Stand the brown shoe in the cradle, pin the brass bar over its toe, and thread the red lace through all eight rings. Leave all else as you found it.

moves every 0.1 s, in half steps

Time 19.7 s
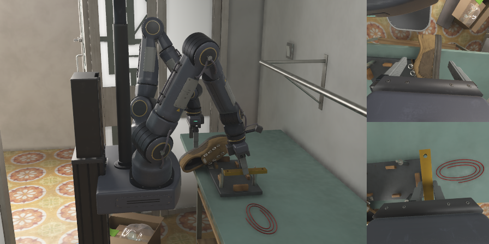C517 R561659606526597504516500401026e516540566 L514657680502600501487499599110e469535694

L495504504
hold
hold
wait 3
L500498500
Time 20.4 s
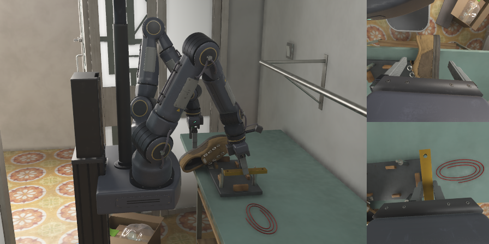C517 R561659606526597504516500401026e516540566 L513658681502600502489499599110e469535694

L500500500
hold
hold
hold
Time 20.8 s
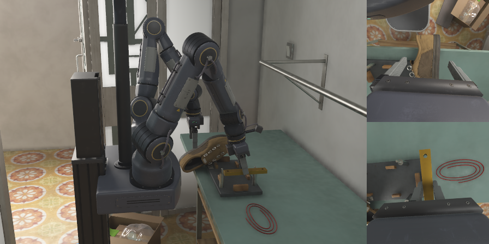C517 R561659606526597504516500401026e516540566 L514658681502600502489499599110e470535694

L494514501500498500500
L490530503500494500500
L490546503
L493556503500496500500
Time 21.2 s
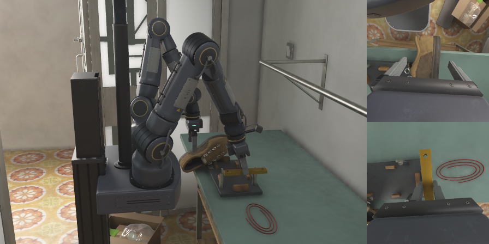C517 R561659606526597504516500401026e516540566 L513663681502600502487499599110e477535692

L494562501
L497558500
L497552500
L499544502
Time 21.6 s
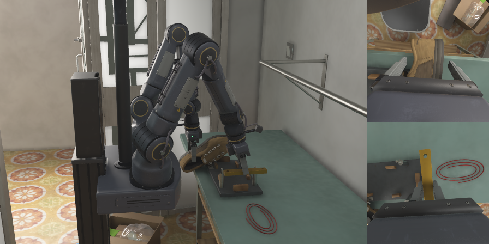C517 R561659606526597504516500401026e516540566 L512676682502600502486499599110e496540686

L500534500
L500526500
L498514499
L497504500
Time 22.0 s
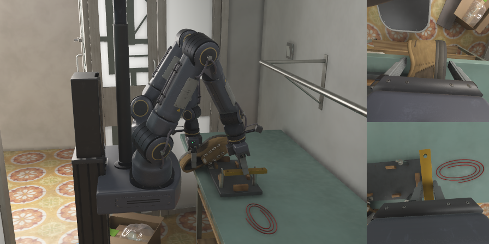C517 R561659606526597504516500401026e516540566 L512681682502600502486499599110e506545681

hold
L498500499500500500460
L500500500500500500460
L500498500500500500460
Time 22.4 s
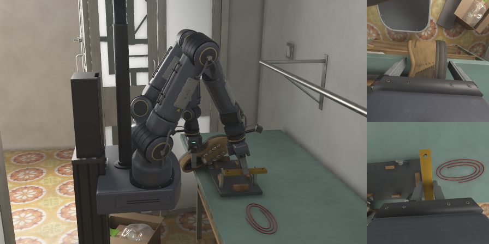C517 R561659606526597504516500401026e516540566 L512682682502600502486499599110e507545681

hold
hold
L498500499501500498460
L498500499501500498460
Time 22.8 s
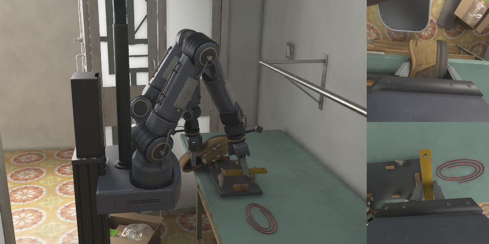C517 R561659606526597504516500401026e516540566 L512681682502600502486499599078e506545681

L498500499500500500490
L497500500500500500490
L497498500500500500490
L498498499500500500490
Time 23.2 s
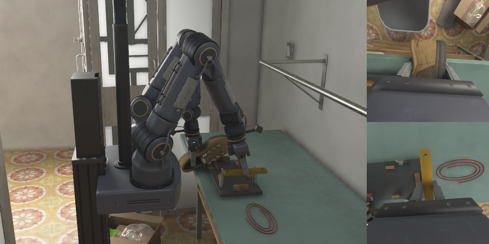C517 R561659606526597504516500401026e516540566 L512681682502600502486498599071e507545680

L500498500500500500490
L500500500500500500490
L500500500500500500490
hold
hold
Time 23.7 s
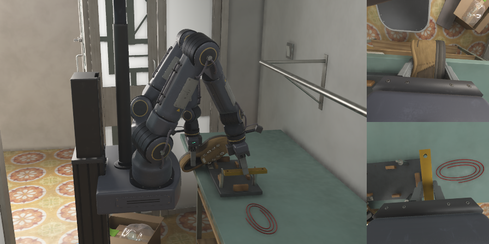C517 R561659606526597504516500401026e516540566 L512681682502600502486498599069e507545680

L500482497494502501500
L501466498490502503500
L503450500489504502500
L503440500489504502500
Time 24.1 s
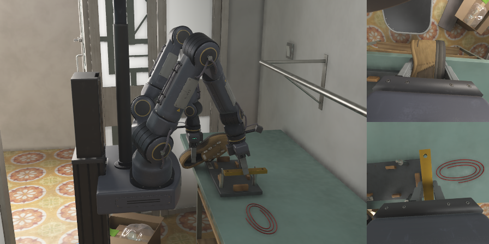C517 R561659606526597504516500401026e516540566 L512676682499600497487503599069e496542692

L507438505486506502500
L510446514482508504500
L516460529475510507500
L524470542470512511500
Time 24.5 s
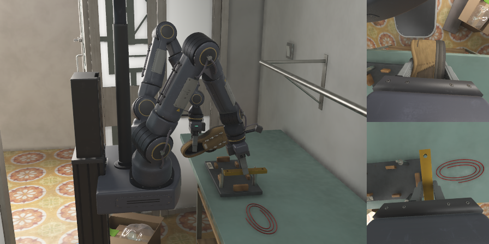C517 R561659606526597504516500401026e516540566 L514666683495599487492513599069e480540703

L528480550467514511500
L529486555466516510500
L529490555467514508500
L528494557467514508500
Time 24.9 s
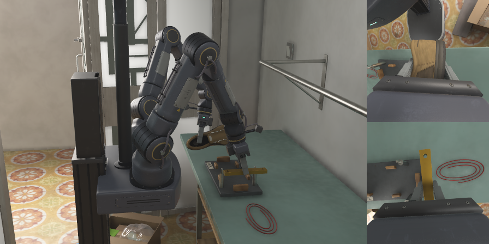C517 R561659606526597504516500401026e516540566 L521663695482591463500538593069e485546712

L528498557469514509500
L528502557467514511500
L529506555467514511500
L529510555466514510500
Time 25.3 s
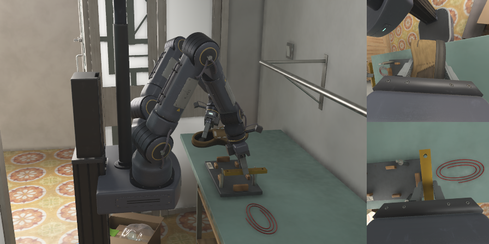C517 R561659606526597504516500401026e516540566 L527663707470578445504559581069e495559722

L529512555466514510500
L528514554467514511500
L527514551470514511500
L527514549471512509500
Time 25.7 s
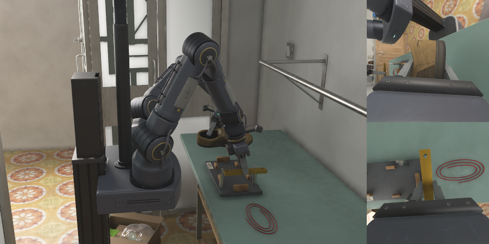C517 R561659606526597504516500401026e516540566 L533667719457560432505576564069e506579731

L521510540475510507500
L513506527484508506500
L506500512492504501500
hold
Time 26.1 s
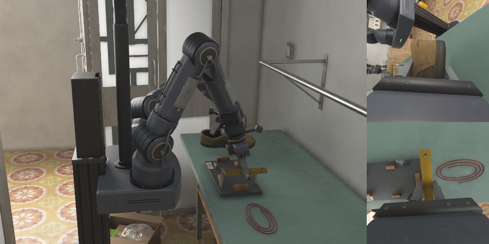C517 R561659606526597504516500401026e516540566 L537669725451548428504584554069e512594733

L498496499
hold
hold
L499500492500496497500
L497504480498490496500
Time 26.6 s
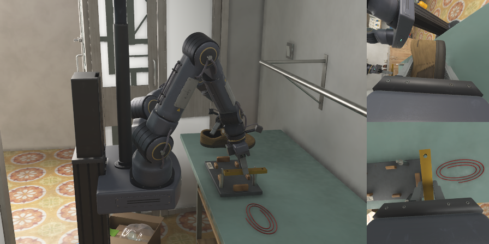C517 R561659606526597504516500401026e516540566 L537669725452548427504584553069e512594733

L495506469498484496500
L494508464497480498500
L493510468497482498500
L495512477497486498500
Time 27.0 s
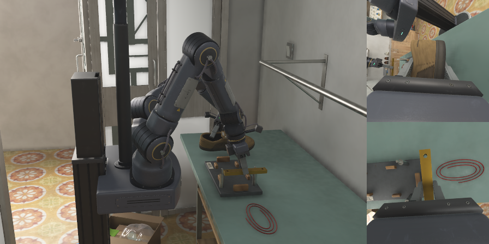C517 R561659606526597504516500401026e516540566 L535671718461547421498585552069e508591735

L496512485498492496500
L499512492500496497500
L499514494
L500514497500500500515
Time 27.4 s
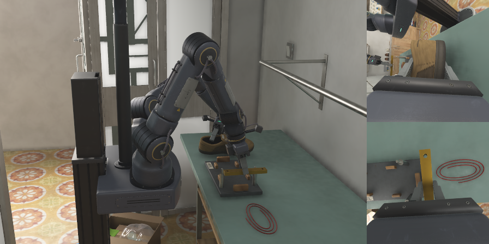C517 R561659606526597504516500401026e516540566 L535675717465547419496586551069e508592736

L498508499
hold
hold
hold
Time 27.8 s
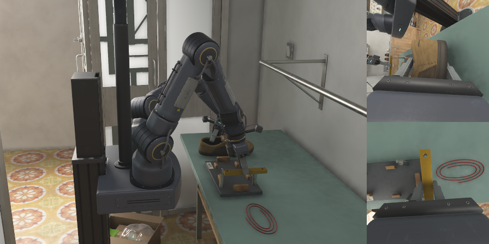C517 R561659606526597504516500401026e516540566 L535676717464546419496586551084e508594736

hold
L497498500501498498500
L496498509502496497500
L495496521501494496500
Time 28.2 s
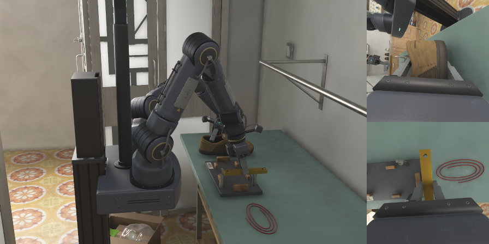C517 R561659606526597504516500401026e516540566 L535676717466547419496586551084e507593736

L493494530502490494500
L491496533502488494500
L493494534502488494500
L492496536500490493500
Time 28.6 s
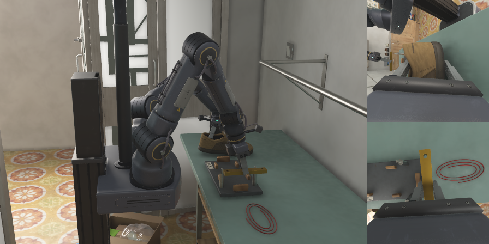C517 R561659606526597504516500401026e516540566 L534676723473548417496586551084e503593739

L493494534500490493500
L492494536500488493500
L493492534502490494500
L493488534502492494500
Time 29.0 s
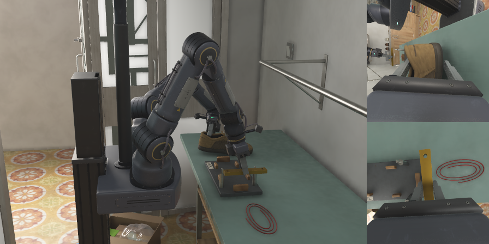C517 R561659606526597504516500401026e516540566 L533675731482549415496586551084e499594741

L495482531
L495480528
L497484515500500500500
hold
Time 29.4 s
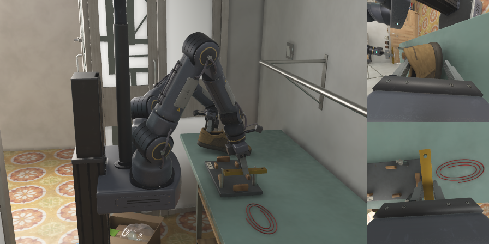C517 R561659606526597504516500401026e516540566 L532672737484550415496586551084e498595742

L498496499
hold
hold
L500506497
L498512499500500500526
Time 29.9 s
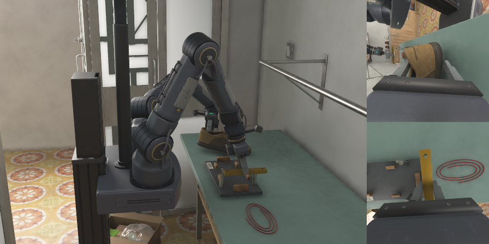C517 R561659606526597504516500401026e516540566 L532672738485550415496586551084e498595742

L499512502
L499506504
L500498510
L501490516
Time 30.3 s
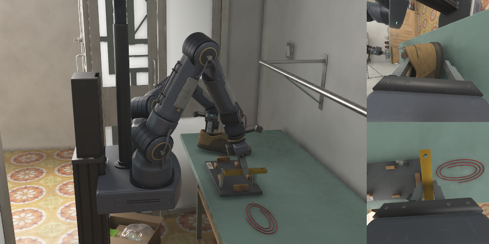C517 R561659606526597504516500401026e516540566 L532674738484550415496586551086e499598743

L499488522
L500488524
L500490527
L501490526
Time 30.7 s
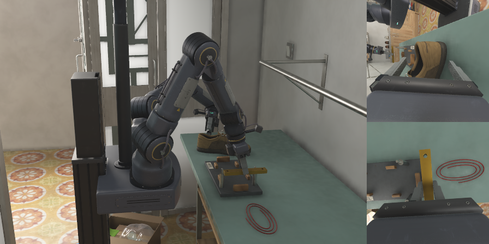C517 R561659606526597504516500401026e516540566 L533672744485550415496586551110e499601743

L501492516
hold
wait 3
L498498499
hold
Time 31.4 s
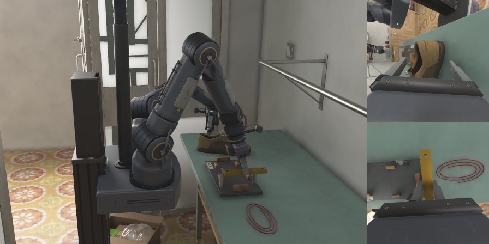C517 R561659606526597504516500401026e516540566 L533671746484550415496586551110e499603743

L498494499502496504500
L500488497506492509500
L500478497512486518500
L500472497515484523500
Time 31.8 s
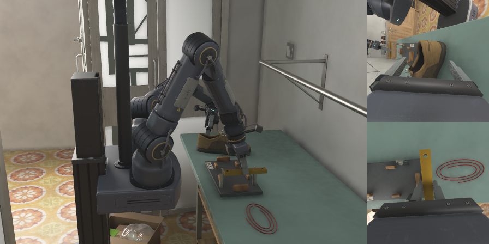C517 R561659606526597504516500401026e516540566 L533669746486553417485582555110e499599743

L501470498517480527500
L501470498517480527500
L502470497517478527500
L502472497517478527500
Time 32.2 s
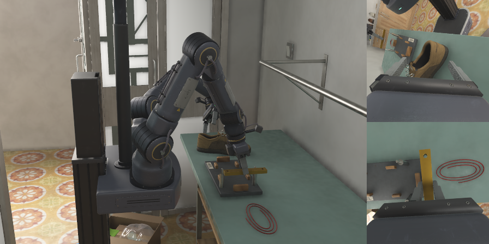C517 R561659606526597504516500401026e516540566 L534663746487561422461570561110e499589740

L502476497517476527500
L504478498519476526500
L503478495517476524500
L505478493517476524500
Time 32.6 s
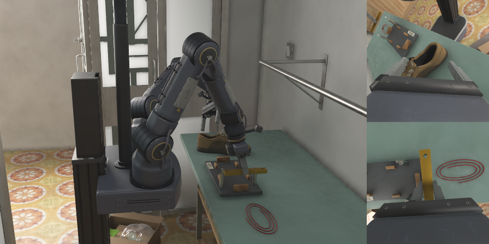C517 R561659606526597504516500401026e516540566 L535659746488568428439553560110e499581736

L506480495517474524500
L506482495518474523500
L506484495518472523500
L505486493516472522500
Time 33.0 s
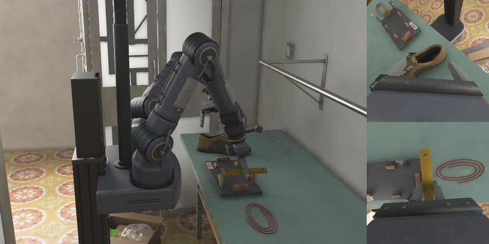C517 R561659606526597504516500401026e516540566 L537656745489575434422534552110e499574732

L507486493516472522500
L507488493516472522500
L507488493516470522500
L506490492518470520500
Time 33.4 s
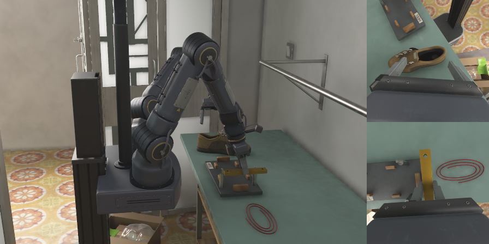C517 R561659606526597504516500401026e516540566 L538654744490580441408516537110e500568727

L506490492516470519500
L506492492516470519500
L509494491516468519500
L509494491517468517500
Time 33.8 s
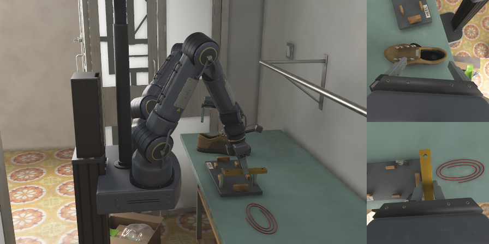C517 R561659606526597504516500401026e516540566 L540653743491585449401500517110e501563723

L509494491516468516500
L507494490516466516500
L507498490515466513500
L509498491515466513500
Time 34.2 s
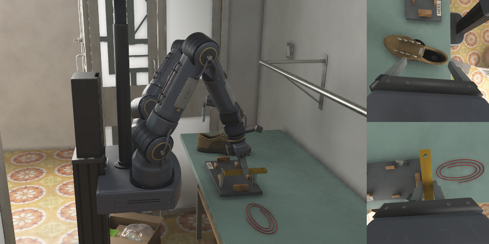C517 R561659606526597504516500401026e516540566 L542652741493589456401490495110e501559718

L507498490515466513500
L507498490515466513500
L506498492516466512500
L507500490515466510500
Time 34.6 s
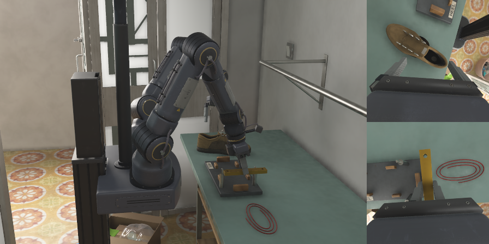C517 R561659606526597504516500401026e516540566 L544653740495594465407482467110e501555713

L507500490515466510500
L505500489515466510500
L505500489514464508500
L504502491515462506500
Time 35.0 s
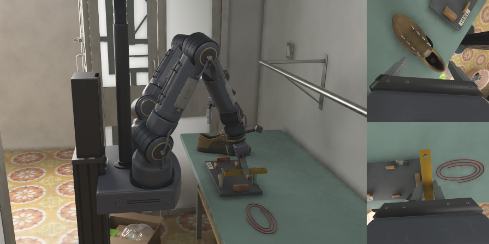C517 R561659606526597504516500401026e516540566 L545653738496596473420481443110e502552708

L504502491515464506500
L504502491514464508500
L504502491514464505500
L503504490514462505500
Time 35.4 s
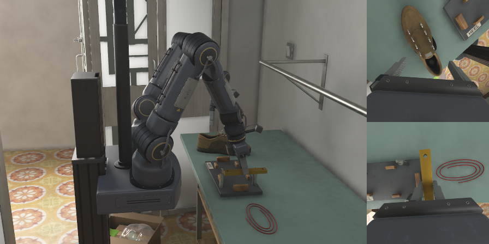C517 R561659606526597504516500401026e516540566 L546654737498598481436484425110e502550703

L503502490515464503500
L501502491513464502500
L500502490513462502500
L500504490512462501500
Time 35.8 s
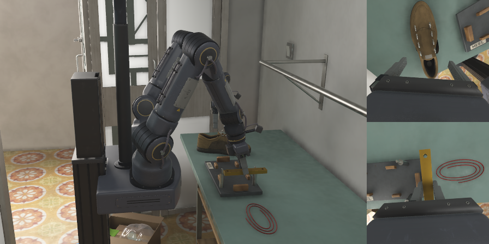C517 R561659606526597504516500401026e516540566 L547655735499600492462492408110e503548698

L500502490512464501500
L500502490513466499500
L500502493510474500500
L499500494507482500500
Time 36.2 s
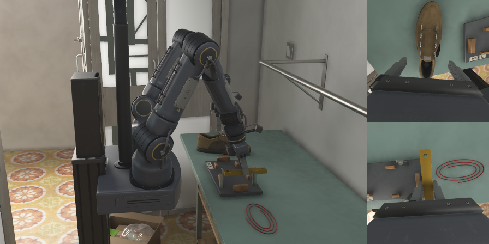C517 R561659606526597504516500401026e516540566 L547656733500600499482499402110e504546693

L497500498503490500500
hold
L498498499
hold
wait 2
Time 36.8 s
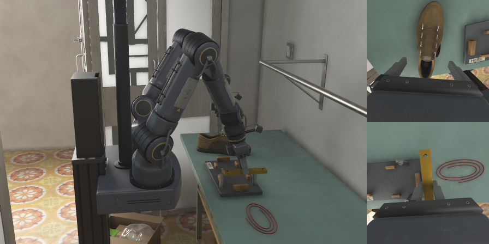C517 R561659606526597504516500401026e516540566 L547656733501600500485500401110e504546692

L497512500502502501500
L496528502
L496546499500502500500
L497558500
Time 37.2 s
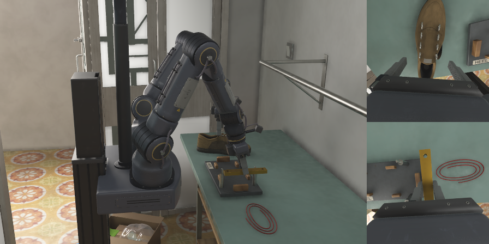C517 R561659606526597504516500401026e516540566 L547663733500600500484500401110e507548693

L497564500
L497564500
L497552498
L497542498
